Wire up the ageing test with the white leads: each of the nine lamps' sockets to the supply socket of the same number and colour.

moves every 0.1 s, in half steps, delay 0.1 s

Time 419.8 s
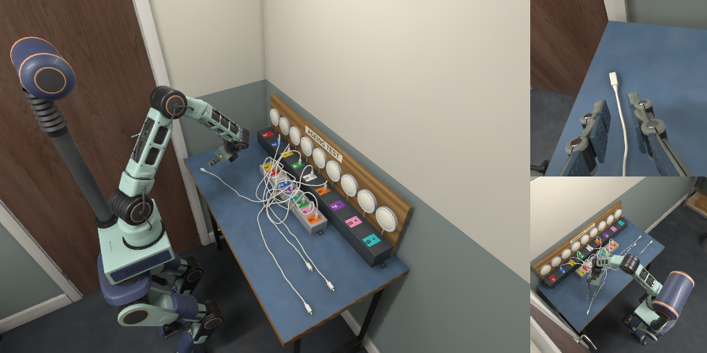C541 R434734539446572544559496580024e422620475

R486516507502502510500
hold
R497502501500500500500
hold
R500500500
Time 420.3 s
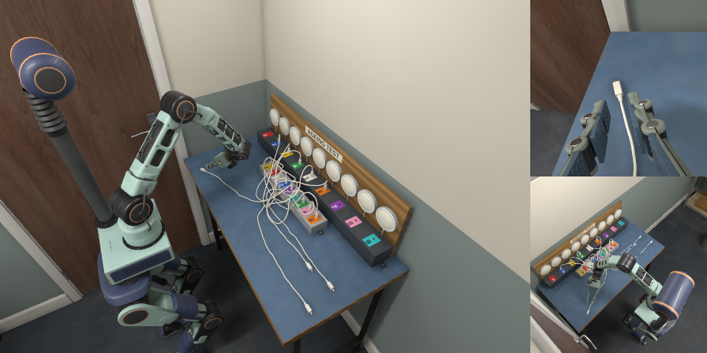C541 R430739540440565547562500579024e427625477

R489510506500500500494
R469526521500498500500
R455540533
R452544536
R460540528
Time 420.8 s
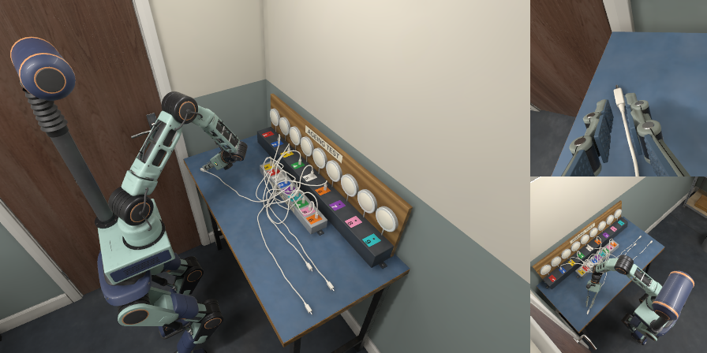C541 R424745546440565547561500579018e427628480

R474534519
R487526510
R493518506
R497510503
hold
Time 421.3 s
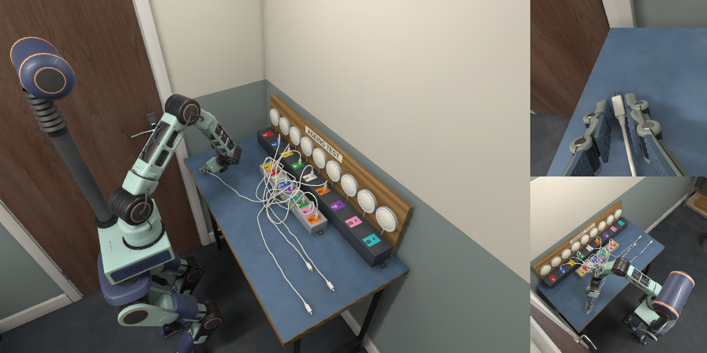C541 R419752549440565547561500579018e427632485

hold
R497506501500500500491
R497506501500500500491
R497506501500500500491
R497506501498500499494
R497506501498500499494
R497506501498500499494
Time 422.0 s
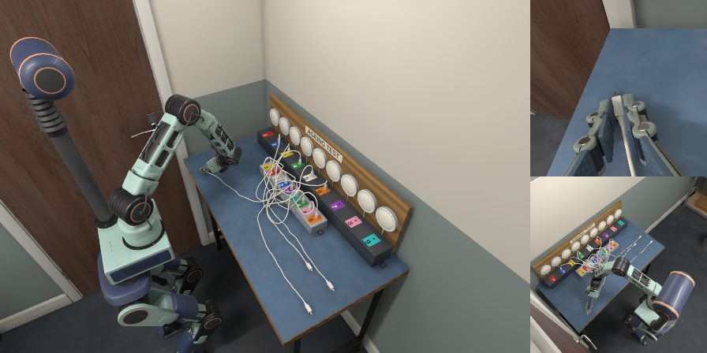C541 R418752549440564547561499579011e427632485

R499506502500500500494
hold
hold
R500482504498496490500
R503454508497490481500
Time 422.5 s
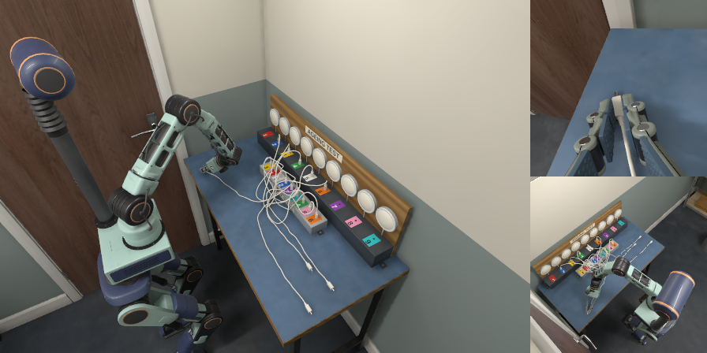C541 R418752549440564547561499579011e428632485

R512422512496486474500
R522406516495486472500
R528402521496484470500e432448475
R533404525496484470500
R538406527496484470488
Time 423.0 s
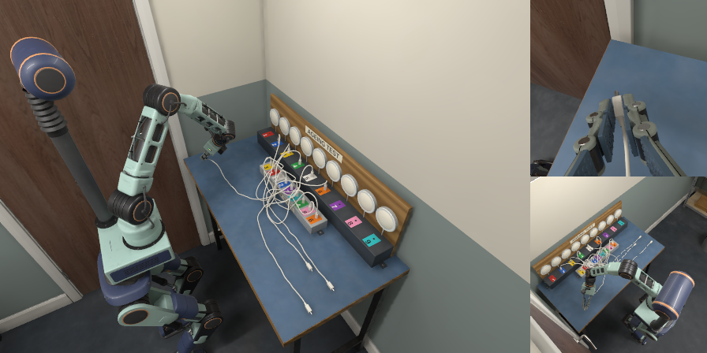C541 R422734552450577539552491585012e412618479

R545412528496486470500
R547416531496486470500
R550420535496484470500
R558430538497484471500
R563438540498484469500
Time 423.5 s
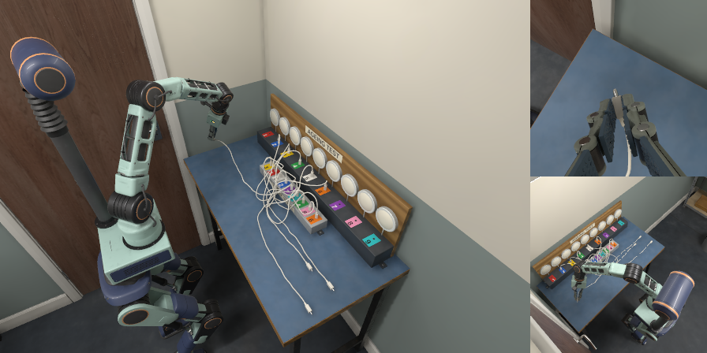C541 R435707561471591529533482593011e404614477

R569448543498486469500
R570458545497486471500
R575472548496484470500
R578482547496484468500
R577492548498486469500
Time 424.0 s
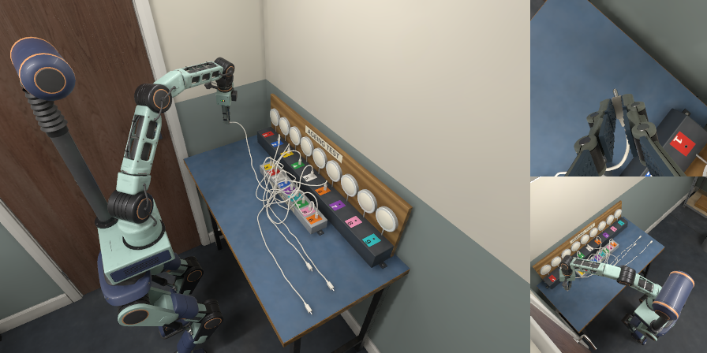C541 R454694573494597522513479597011e406622487

R577500548500486470500
R579512549498486469500
R580518547498484469500
R576526546498484469500
R575534543499484467500
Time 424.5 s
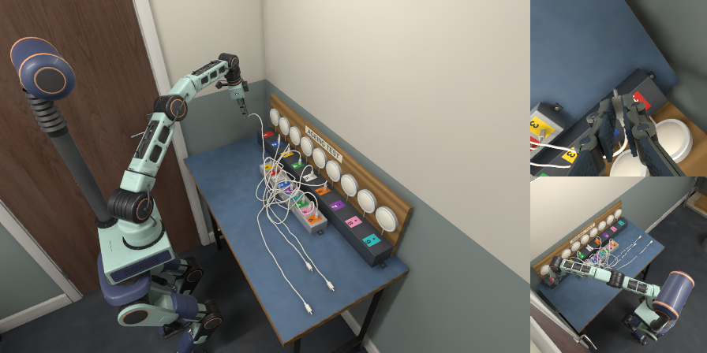C541 R475695585519596519494482598011e414640499

R571542543499486467500
R567548542498486469500
R560562539498484469500
R551570533498484469500
R533572525496484468500
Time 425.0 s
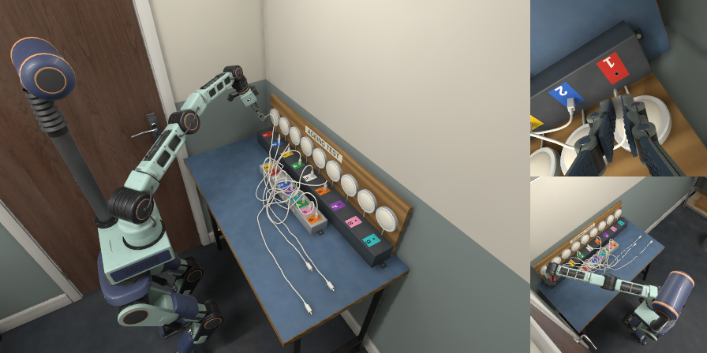C541 R493707596543588520475490596011e419658506

R519572517496486470500
R505554509499490478500
R499534502501494487500
R498518499501496494500
hold
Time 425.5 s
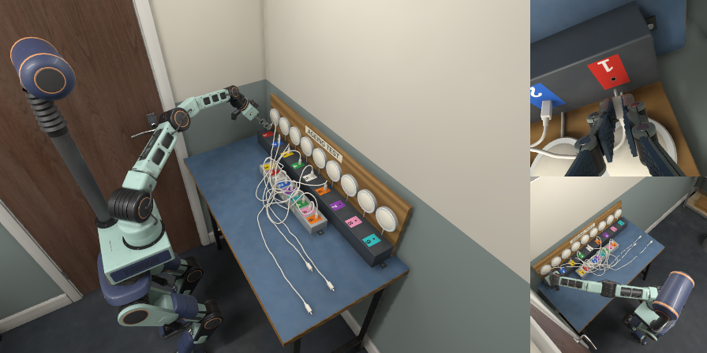C541 R498722600559577524464499593011e409658510

hold
hold
R495488496501508509500
R488476493504516517500
R478468484506522522500
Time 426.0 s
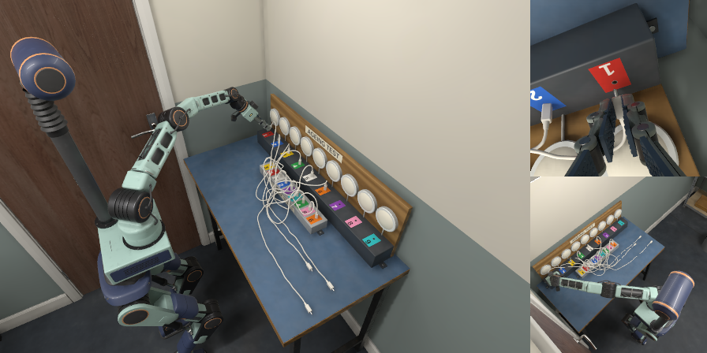C541 R498723599559577523465498594011e409658510

R471468477507524525500
R465472470507526525500
R462480466508526527500
R459492463508526527500e490464489
R462498462506526527500e490466487
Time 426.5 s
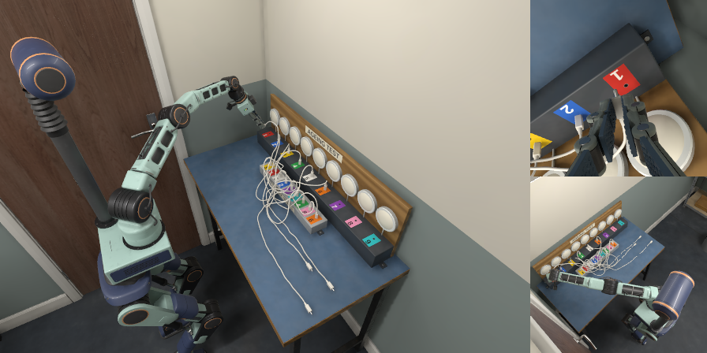C541 R490716593545588518489486598011e411651507

R461504464506528527500
R464508463506528527500
R466516463506526527500
R463520464508526527500
R466526468508526527500
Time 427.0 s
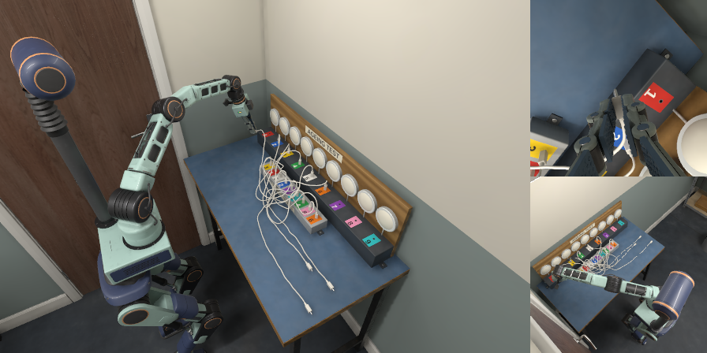C541 R479717583526595516518479596011e409642502

R469528471506526527500
R472534473506526527500
R474540474506526527500
R475544476508526527500
R477544482508526527500
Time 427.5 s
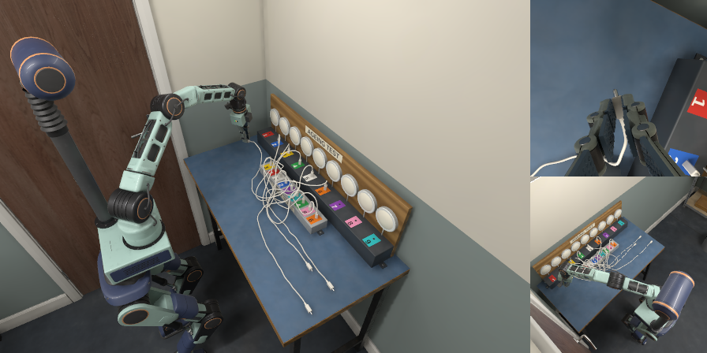C541 R471726575506598519546480586011e411636498

R481548483508526527500
R487552486506526527500
R490554489508526527500
R491554490508526527500
R495550491509526525500
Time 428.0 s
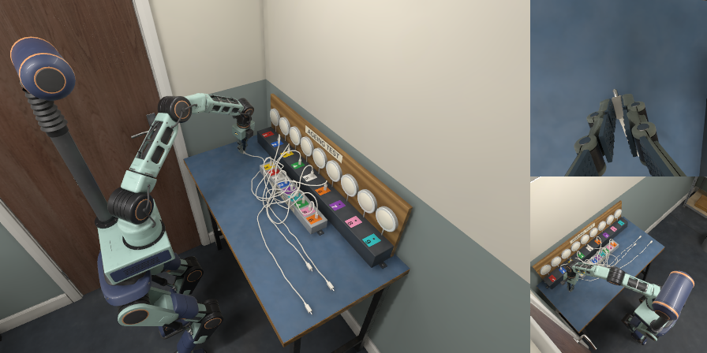C541 R467738571489596526568488573011e418638496

R500542496507526525500
R502532496505520518500
R500520500504510511513
R500512500500504504500
hold
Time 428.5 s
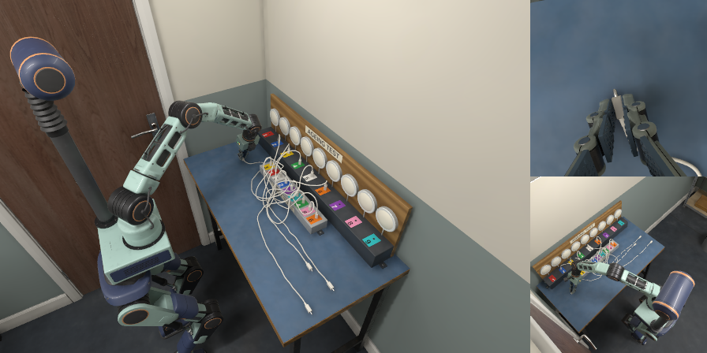C541 R466749569476590537583500555015e427642494

hold
R501500498500500500500
R507494490508500506500
R514484478517500512500
R527470464526500516500
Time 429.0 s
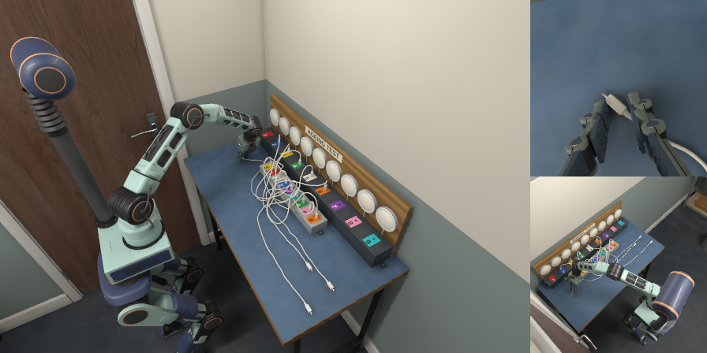C541 R466750569474588539583501555024e428642493

R530462456531500520500e558490442
R532464457532500522500e558500442
R527470462532500522500e556510446
R520478474524500515500
R512486483514498508500
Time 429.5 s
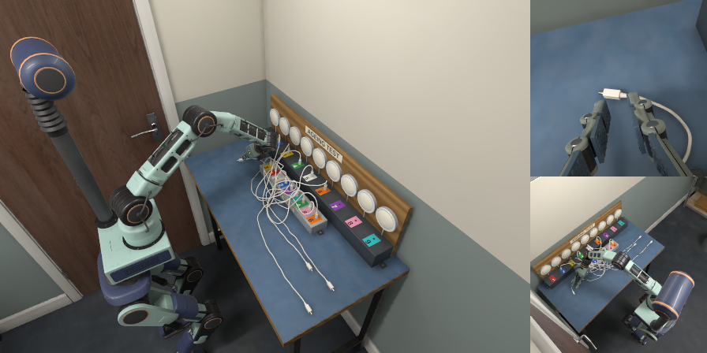C541 R473742558460569560584500555024e442641478

R503492493
R502498496501500503500
hold
hold
R496506509499486497505
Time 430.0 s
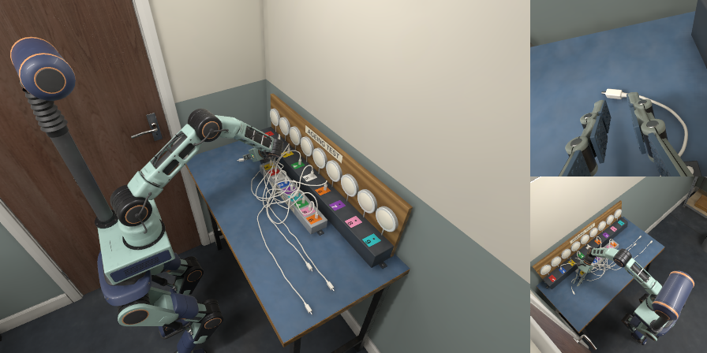C541 R475740556457564564583500555024e446642475

R491512516495474496500
R489518519495470496500
R489516519496470494500
R490514518496470494500
R489514519496468494500
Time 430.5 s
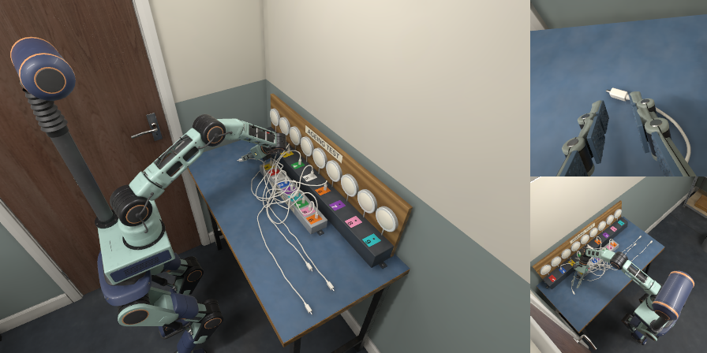C541 R473743559447567552570500572029e447652481

R491516520498468495500
R491516520497468497500
R491514516497472497500
R494514515497474497500
R486518513497482497500
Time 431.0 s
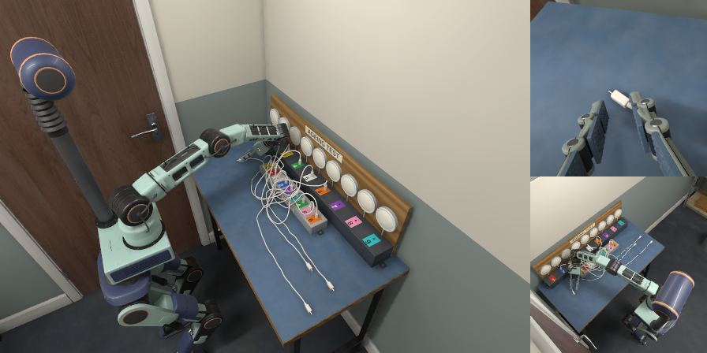C541 R470746565438572532546500589029e449672488

R476528511
R478522510502498501500
R488518508
R494512504
R495510502500500500471
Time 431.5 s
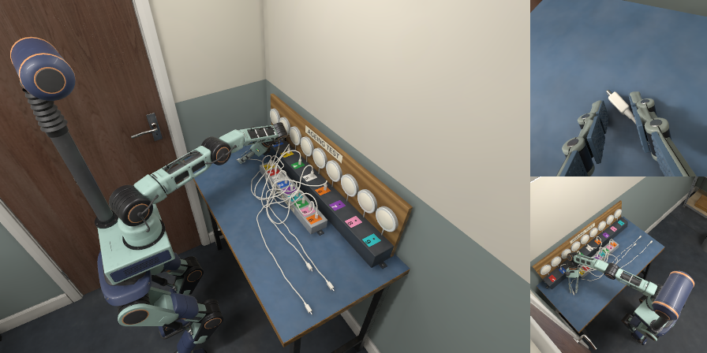C541 R466751567436573526538501592029e448682492

hold
hold
hold
hold
hold
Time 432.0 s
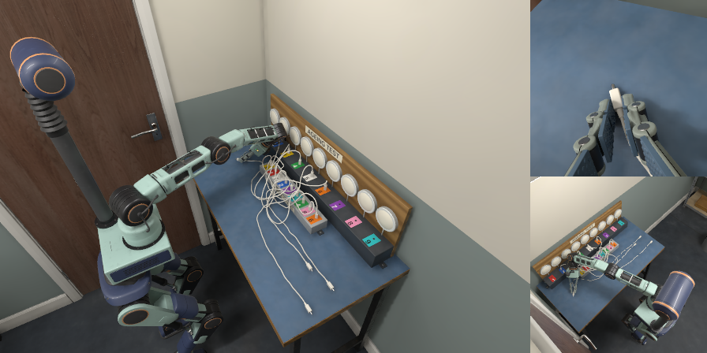C541 R466752568436572526538500592011e447681492

hold
hold
R500502500500500500500
hold
hold
hold
R500500500
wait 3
R500500500500500500510
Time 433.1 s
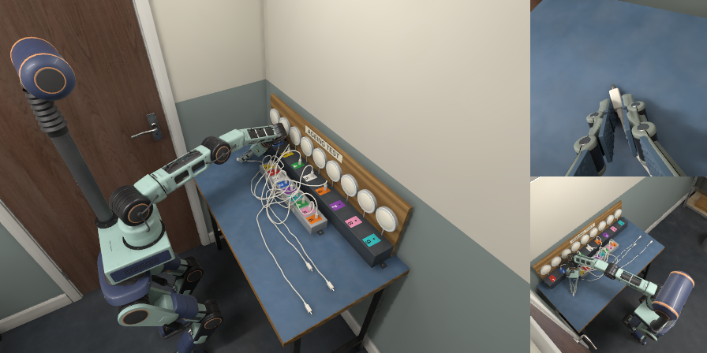C541 R466752568436572527538500592011e447681492

R500500500500500500507
hold
hold
hold
R503502497
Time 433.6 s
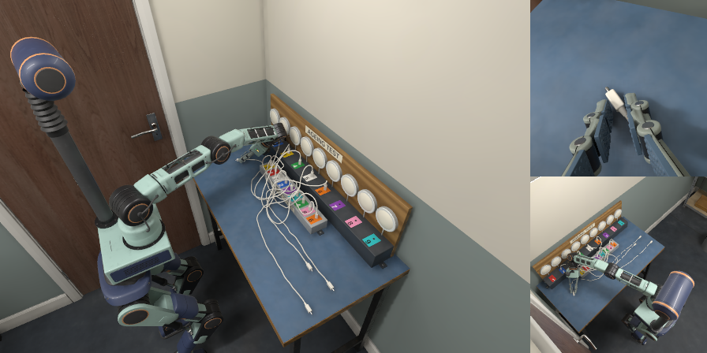C541 R466751568436572527538500592018e447681492

R508502497498500499500
R509504495
R509508495
hold
R508508497498502499491
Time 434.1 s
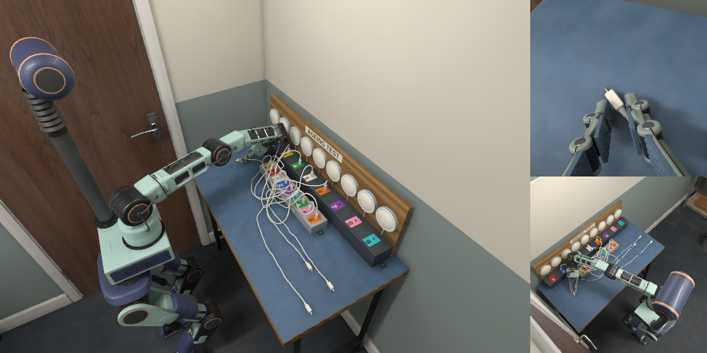C541 R467751567436572526538500593018e448683491

R508508497498502499491
R506508496498500499484
hold
hold
hold
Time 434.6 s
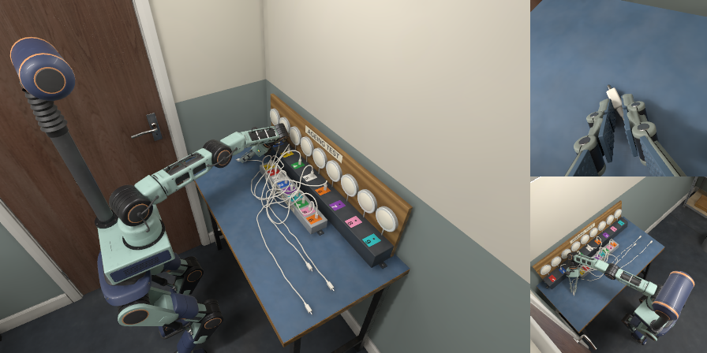C541 R467752567436572527538500592011e448685491

R500500500500500500500
hold
hold
hold
R500500500500500500514
hold
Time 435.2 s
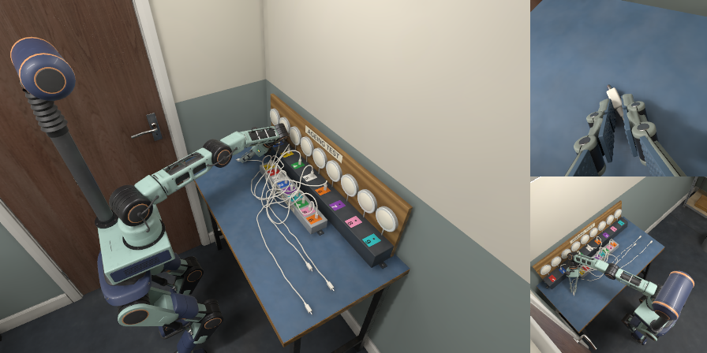C541 R467752567436572527538500592011e448684491

hold
hold
R499502502
R495502502498500499500
R488502502499500497500
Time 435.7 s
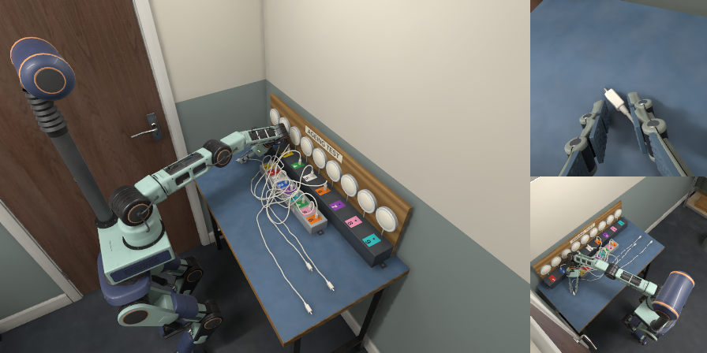C541 R467751567436572527538500592025e448684491

R484506502
R485508500498500499500
hold
R493510501499500502475
hold
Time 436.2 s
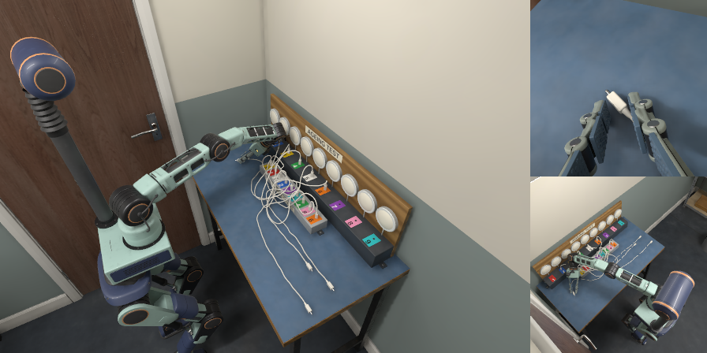C541 R466751567437573527539500592025e447677492

hold
hold
hold
hold
hold
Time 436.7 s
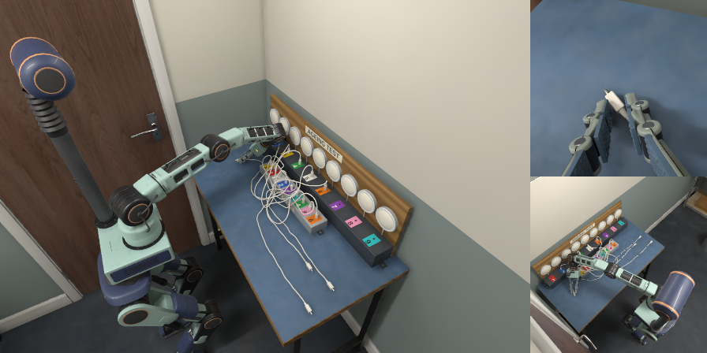C541 R465752567437573527539500592014e447678492

hold
R496508500
hold
hold
R479502508
R461496516
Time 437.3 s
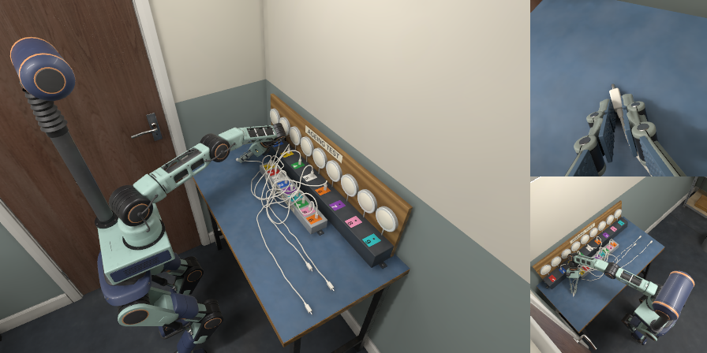C541 R465752567437573527539500592011e447678492

R447496521
R450498520
R460502518
R473504512500500500510
R487504505
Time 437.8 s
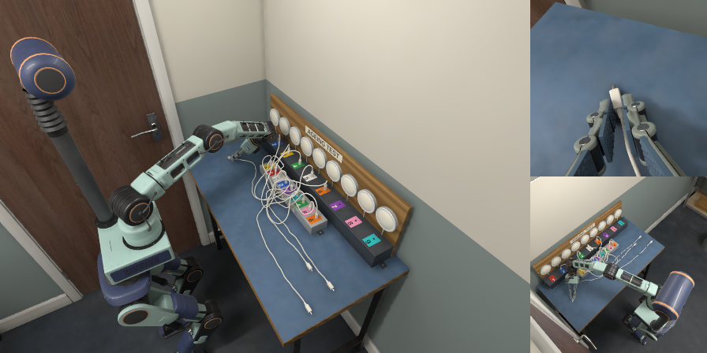C541 R454751572437573526539500592011e441669495

R496504500
hold
R497504501
R494504504
R489504504
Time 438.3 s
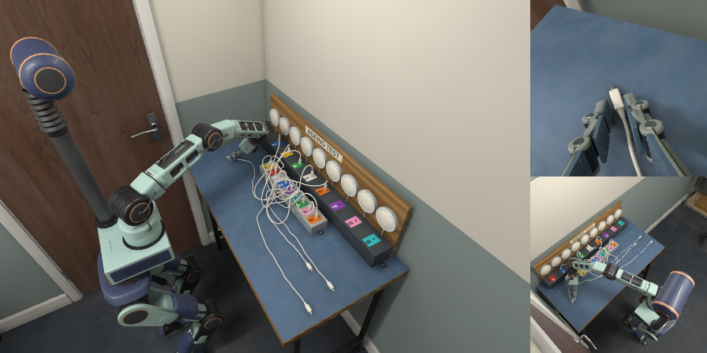C541 R452751572437573527539500592020e441668495

R489506504
R495508502
hold
R497508501500498500490
R496508500500498500490
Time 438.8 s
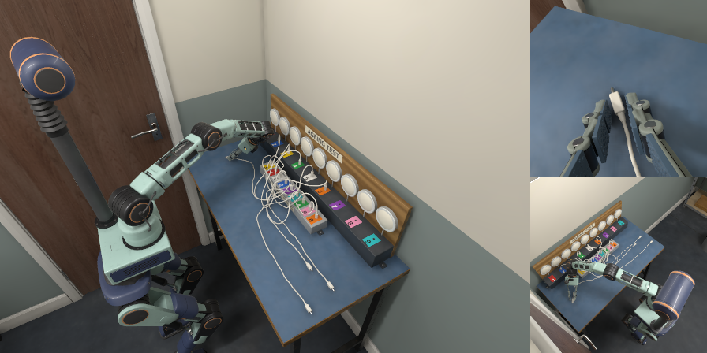C541 R451751573437573527539500592021e440667495

R497508501498500499490
R497508501497500501494
R497508501499500502494
R497508501500500500494
hold
